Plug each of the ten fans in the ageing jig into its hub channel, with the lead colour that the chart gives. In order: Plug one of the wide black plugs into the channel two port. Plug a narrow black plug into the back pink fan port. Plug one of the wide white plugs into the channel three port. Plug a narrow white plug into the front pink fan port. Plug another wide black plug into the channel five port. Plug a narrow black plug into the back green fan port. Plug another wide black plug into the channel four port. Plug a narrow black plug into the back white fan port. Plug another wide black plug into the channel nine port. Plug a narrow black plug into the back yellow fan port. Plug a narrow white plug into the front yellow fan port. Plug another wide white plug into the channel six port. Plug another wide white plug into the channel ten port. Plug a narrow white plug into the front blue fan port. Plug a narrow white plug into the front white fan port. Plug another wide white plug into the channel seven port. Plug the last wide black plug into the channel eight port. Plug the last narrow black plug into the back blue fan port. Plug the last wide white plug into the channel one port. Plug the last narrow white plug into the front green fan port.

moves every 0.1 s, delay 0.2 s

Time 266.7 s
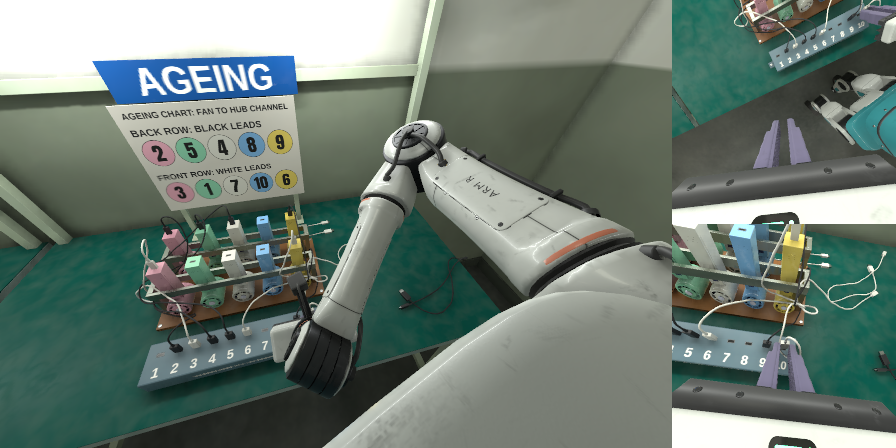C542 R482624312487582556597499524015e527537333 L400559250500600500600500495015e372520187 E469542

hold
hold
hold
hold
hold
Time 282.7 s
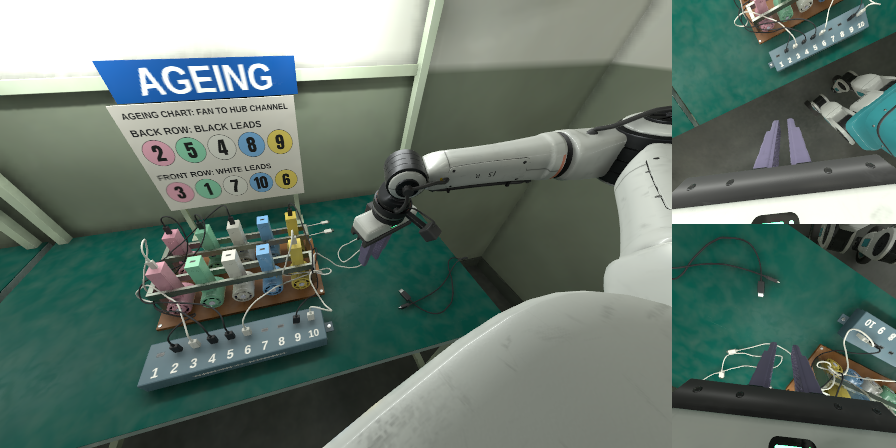C542 R517611346490598519412500452028e596530321 L400558250500600500600500495015e372520187 E469542

R510510535514541500500e468499519
R511510535514541498500e460502521
R511510532513537497500
R509508529510530496500
R508507523507521496500
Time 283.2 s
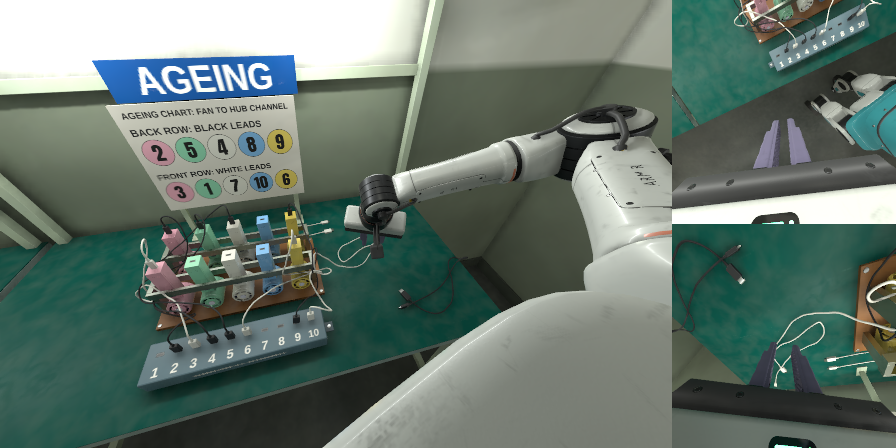C542 R522617365514589544405501530028e583531329 L400558250500600500600500495015e372520187 E469542

R505506517504512498500
R503503510502506499500
hold
R500500500
hold
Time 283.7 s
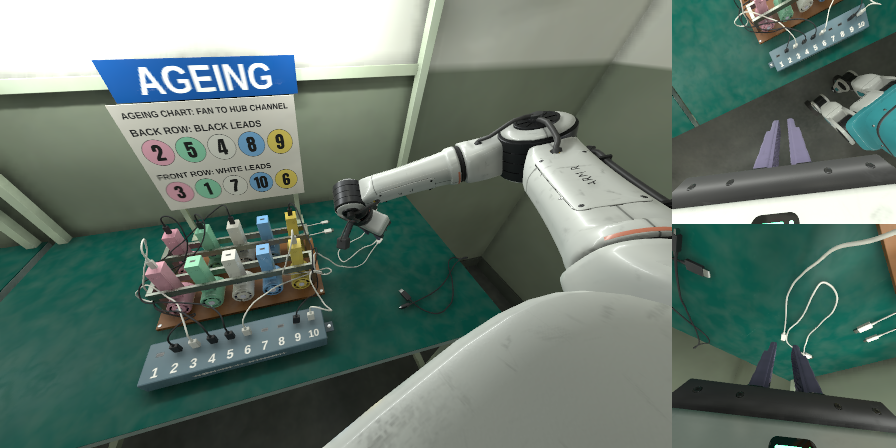C542 R526621377535582545421500562028e570534334 L400558250500600500600500495015e372520187 E469542

hold
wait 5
R504514500500498500500
R507528500500497500500
R508535501500497501500e500511500
R507535501e499511500
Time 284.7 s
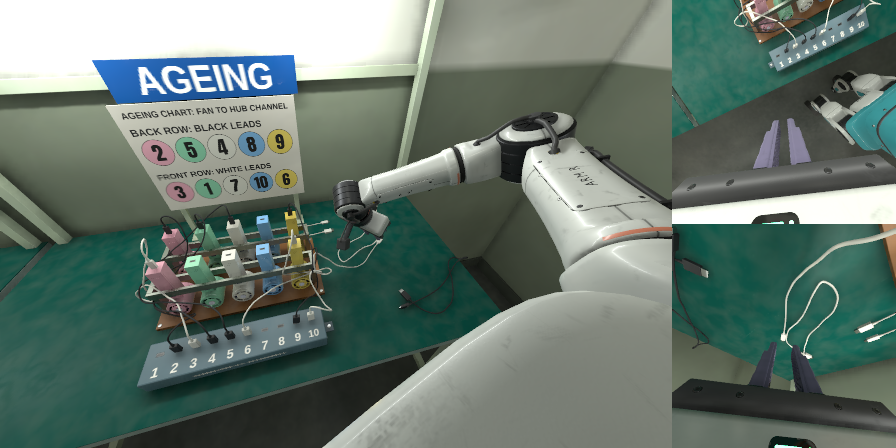C542 R527623377535582545420500561028e570535334 L400558250500600500600500495015e372520187 E469542

R503525503500499500500
R500513506
R497505511
R497501514
R501501513
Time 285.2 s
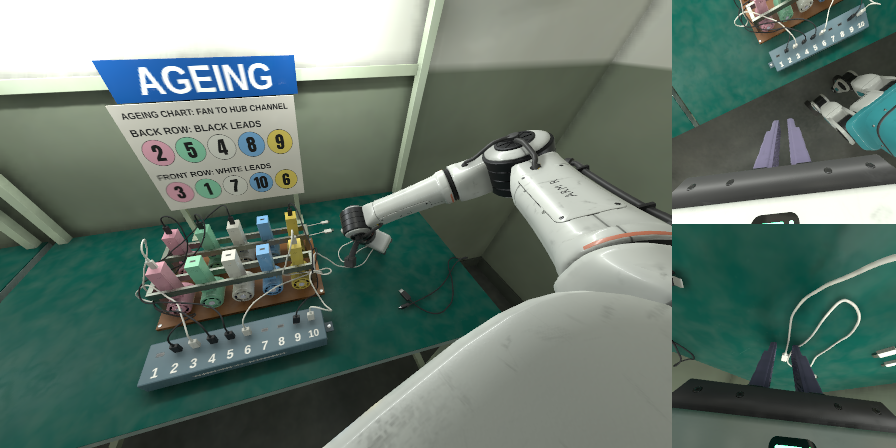C542 R529638378533582546419500558028e568541334 L400558250500600500600500495015e372520187 E469542

R505501508
R509501507
R511502507
R510502506
R508502506
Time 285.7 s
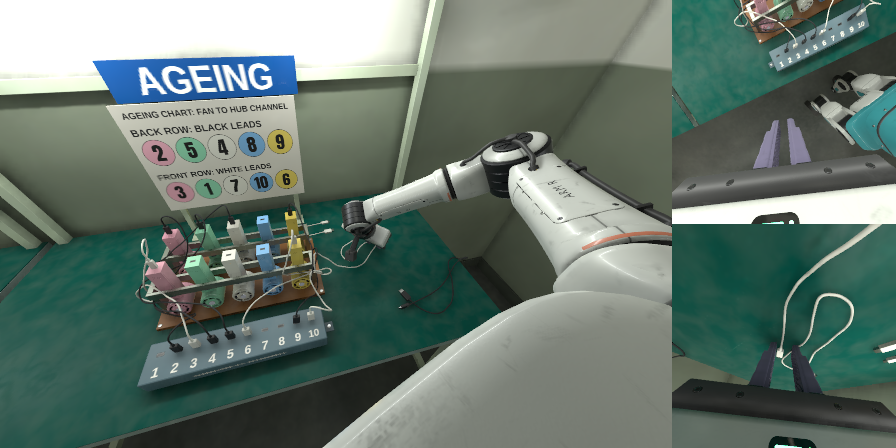C542 R530638384533582546419500558028e568542334 L400558250500600500600500495015e372520187 E469542

hold
hold
hold
hold
R502502501500500499472
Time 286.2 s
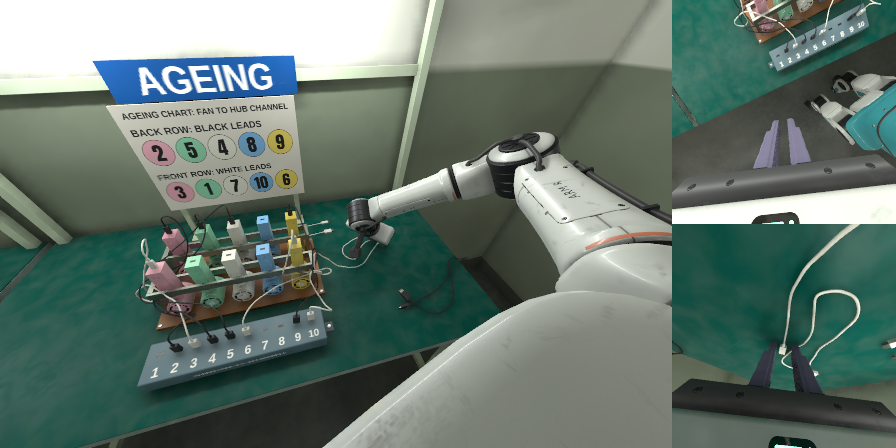C542 R533638386532582547418499558028e570542334 L400558250500600500600500495015e372520187 E469542

hold
hold
R501501501
hold
hold
hold
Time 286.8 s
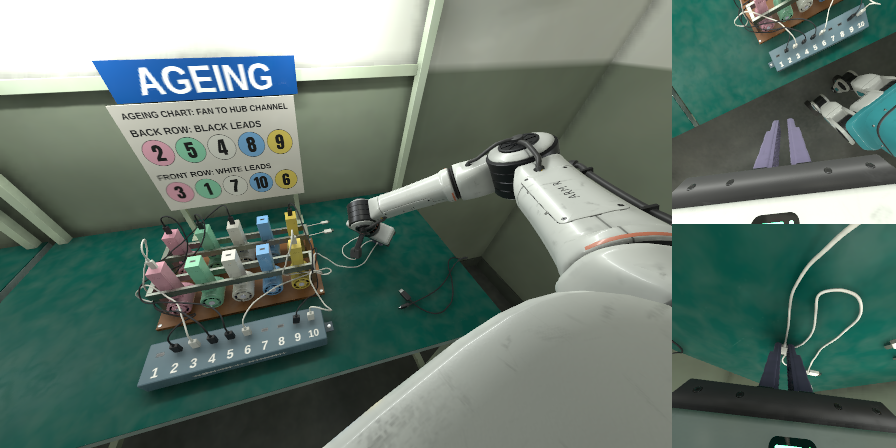C542 R533639386533582547418500558011e570542334 L400558250500600500600500495015e372520187 E469542

hold
R500496500
R499489499499500500500
R496479496498497501500
R493470493496493501500
R489462491492485500500e517478494
R485457490488477500500e522474491
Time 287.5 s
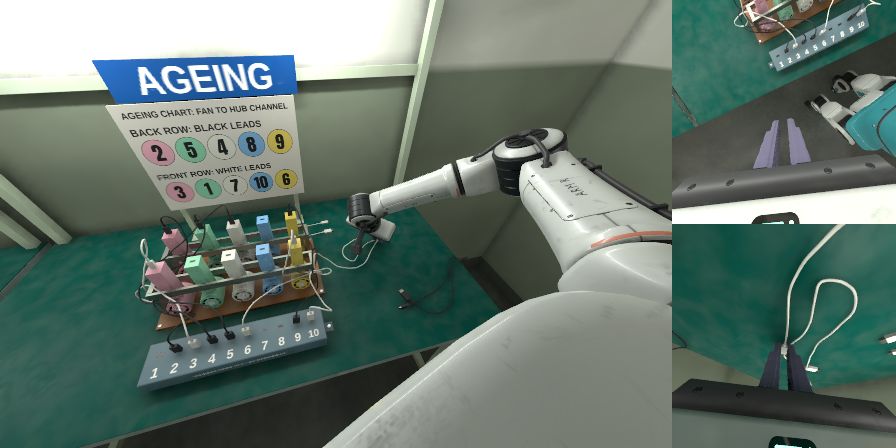C542 R532634385532583546417500556011e572539333 L400558250500600500600500495015e372520186 E469542

R482455488485469501500
R481455487482464501500
R480455488481462500500
R479456489481462500500
R478459491482461498500
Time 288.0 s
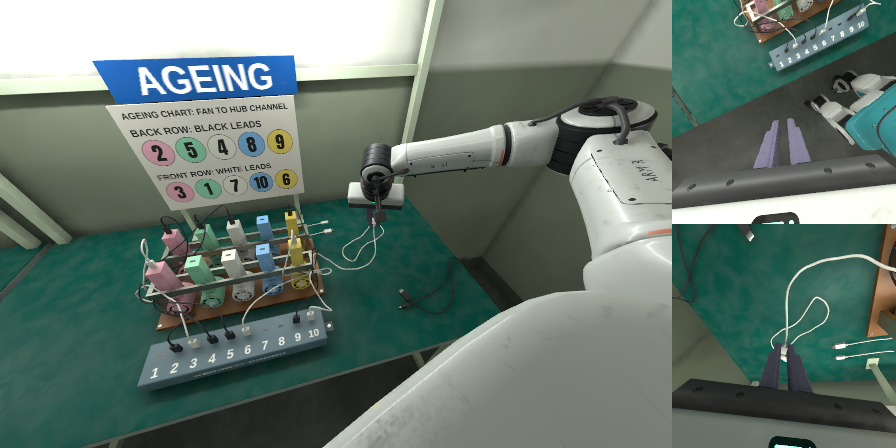C542 R524610379510593535401507510011e584528328 L400558250500600500600500495015e372520187 E469542

R477463492484461495500
R476468493487461491500
R475472493490460488500e453482511
R474475494492460487500
R474477494493460486500
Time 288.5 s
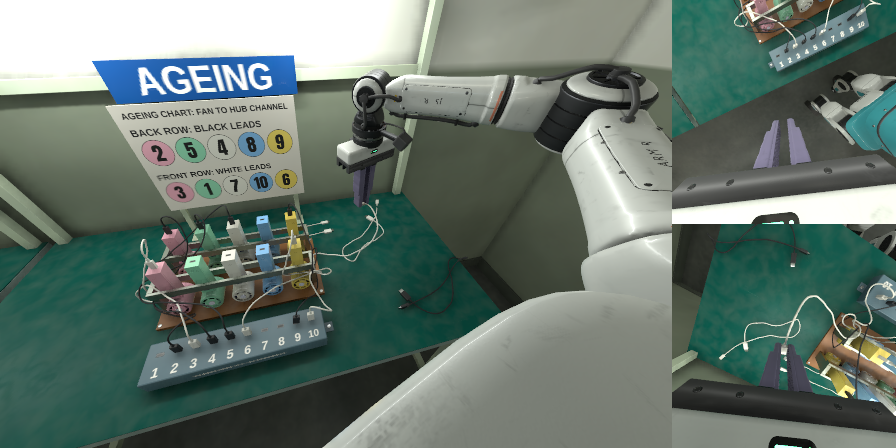C542 R512588374502600507422506438011e575521331 L400558250500600500600500495015e372520187 E469542

R473478494494460485500
R471478495495460485500
R470480493496460485500
R470484491499460486500e458481487
R470489489503460486500e468479485
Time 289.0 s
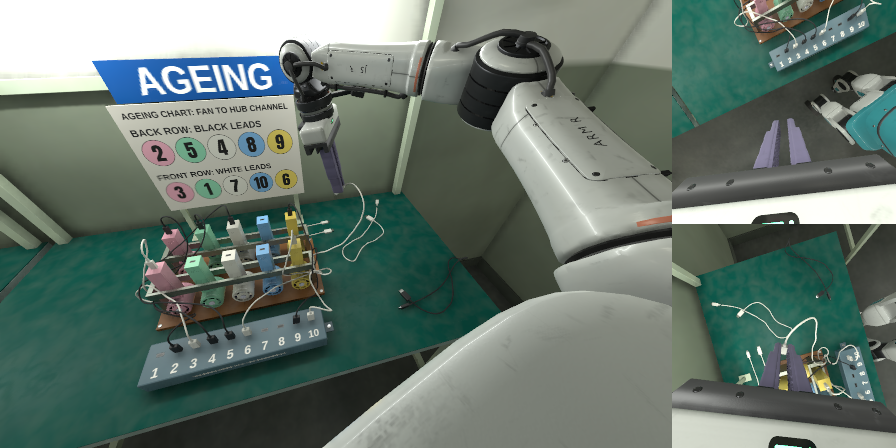C542 R497575371526596503489506401011e545513333 L400558250500600500600500495015e372520187 E469542

R469493486506461487500
R468498483509461489500
R468500482511460490500
R469501480511460490500
R469503479511462490500
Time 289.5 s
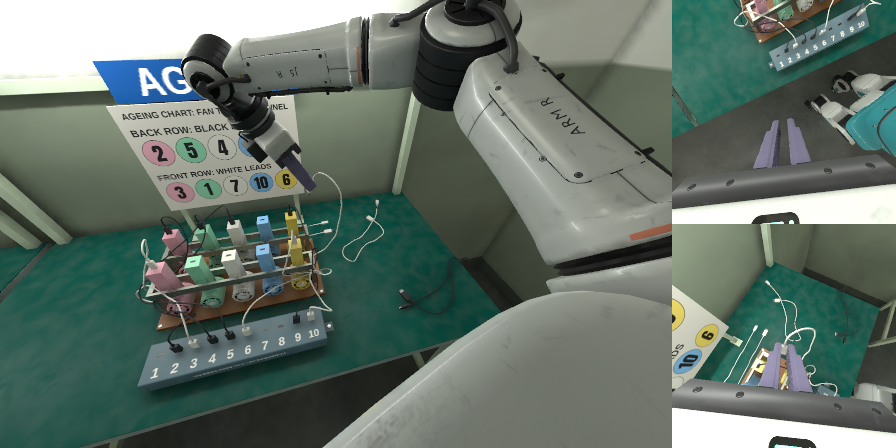C542 R479570364537585537563506422011e528505326 L400559250500600500600500495015e372520187 E469542

R470507477512463492500
R471513474511465494500
R473519472511468496500
R476524472511472498500e488508499
R482527477508478500500
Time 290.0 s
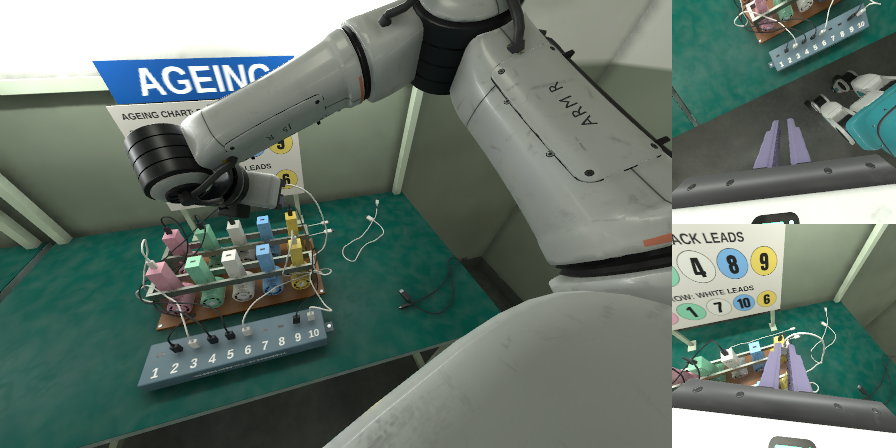C542 R462573351509567573599502486011e523500322 L400559250500600500600500495015e372520187 E469542

R488529483505485500500
R493525491503492500500
R497520496501496500500
R499513499
R500507500
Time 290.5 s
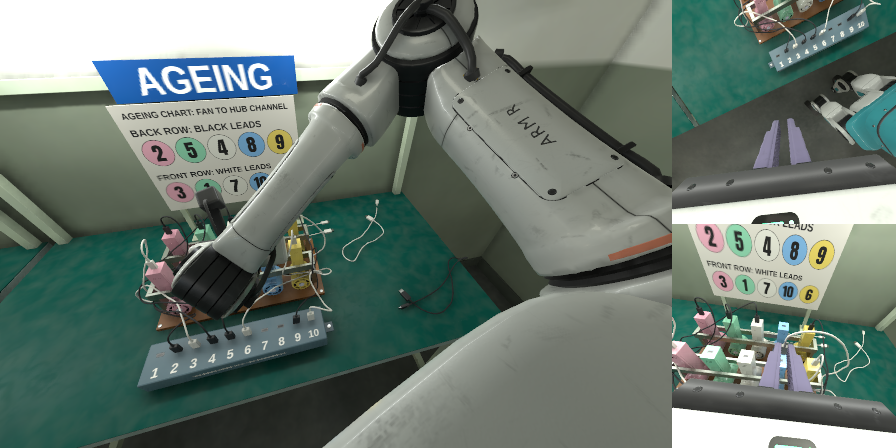C542 R453587340481556581597500523011e516506322 L400558250500600500600500495015e372520187 E469542

hold
R500501500
hold
hold
R500502502
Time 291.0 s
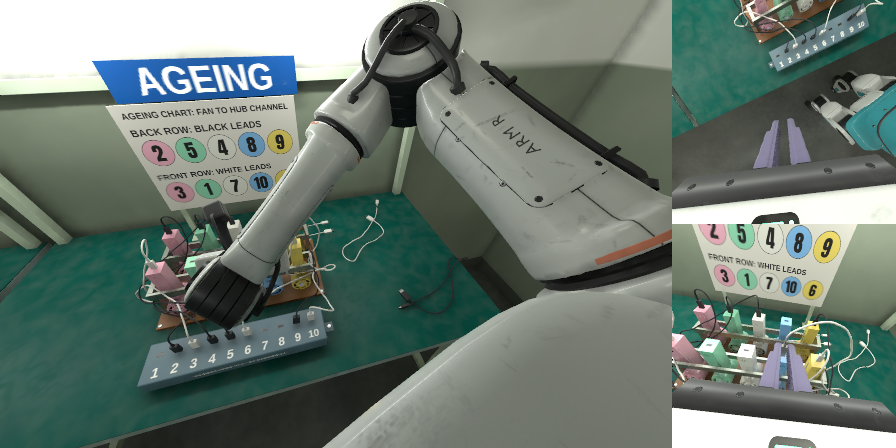C542 R453591340480556580597500524011e515509322 L400558250500600500600500495015e372520187 E469542

R500505503
hold
hold
hold
R500500500
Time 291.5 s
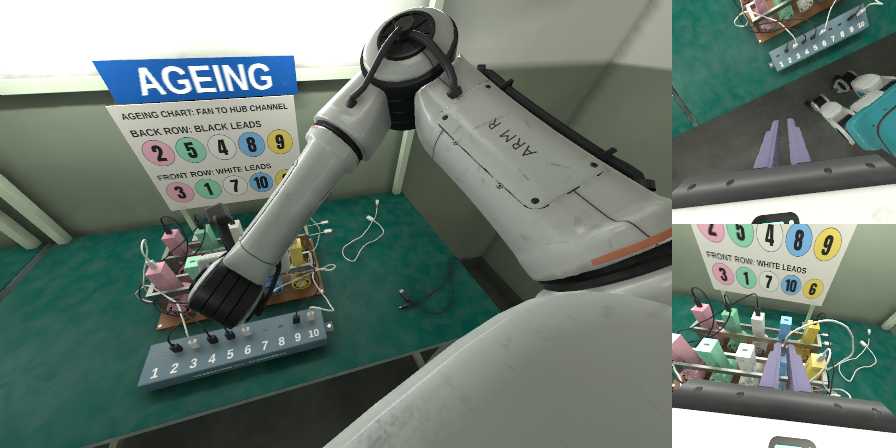C542 R453592341480556580597500524011e515509322 L400558250500600500600500495015e372520186 E469542

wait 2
R500501500
R499502500
R499504500
R500506500
R500509501
R501512501
